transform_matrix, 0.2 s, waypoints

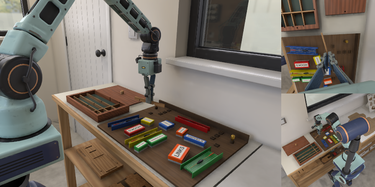R 551 49 97, 0 -2 -100, 98 22 0, 3. Base. Camera -46 -588 433, 61 72 -34, 76 -65 1
matrix: -0.216 0.976 0.003 0.551 0.976 0.216 -0.019 0.049 -0.019 -0.002 -1.000 0.097; gripper: 0.003
base: 0.000 0.000 0.000

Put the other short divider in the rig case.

matrix: -0.374 0.927 0.006 0.539 0.927 0.374 -0.018 0.077 -0.019 -0.002 -1.000 0.098; gripper: 0.000
